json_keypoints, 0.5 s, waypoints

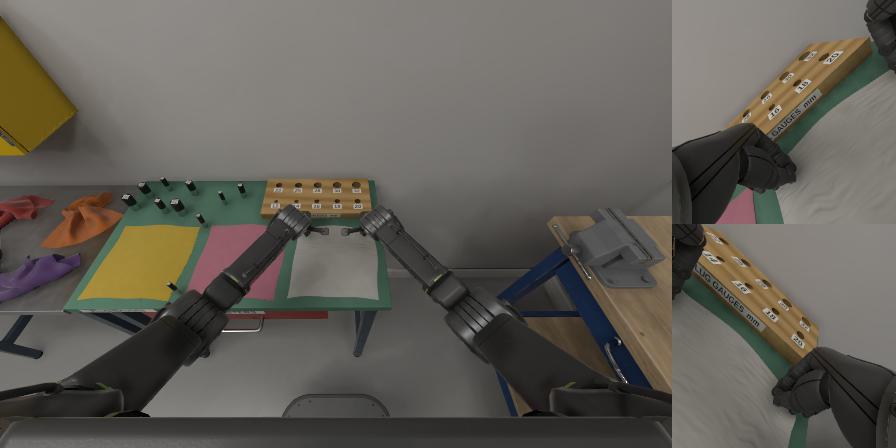R 607 -89 833, 0 0 -100, 100 0 0, 0, tips 11 37 105, 18 44 106, 3 45 106, -11 38 102, -24 40 92. L 609 93 833, 0 0 -100, -100 0 0, 0, tips 12 -36 105, 18 -44 106, 4 -45 106, -11 -39 103, -24 -40 92. Base. Head 0 52. Camera 128 0 1496, 61 0 -79, 0 -100 0
{"right": {"points": [606.9, -88.8, 953.2, 597.3, -88.9, 833.2, 617.3, -89.0, 833.2], "thumb": [11.2, 37.3, 104.7], "index": [17.8, 44.0, 106.0], "middle": [3.0, 44.8, 105.7], "ring": [-10.7, 38.3, 102.0], "little": [-23.7, 39.9, 92.2]}, "left": {"points": [608.6, 92.5, 953.2, 598.8, 92.6, 833.2, 618.8, 92.6, 833.2], "thumb": [12.0, -35.7, 105.2], "index": [17.9, -43.7, 106.0], "middle": [3.5, -44.9, 105.7], "ring": [-10.6, -39.0, 102.5], "little": [-23.5, -40.3, 92.2]}, "base": [0.0, 0.0, 0.000], "head": [0.000, 0.908]}

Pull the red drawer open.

{"right": {"points": [606.7, -88.6, 951.1, 596.7, -88.5, 831.1, 616.7, -88.6, 831.1], "thumb": [19.9, 81.4, 73.4], "index": [14.9, 16.8, 90.2], "middle": [4.5, 29.6, 97.6], "ring": [-10.6, 38.4, 101.9], "little": [-23.6, 39.8, 92.2]}, "left": {"points": [608.0, 91.9, 950.2, 597.7, 92.2, 830.2, 617.7, 92.2, 830.2], "thumb": [20.4, -83.9, 70.9], "index": [14.6, -14.4, 89.6], "middle": [4.4, -29.4, 97.6], "ring": [-10.5, -38.4, 102.4], "little": [-23.3, -40.3, 92.1]}, "base": [-0.1, 0.0, 0.000], "head": [-0.002, 0.908]}
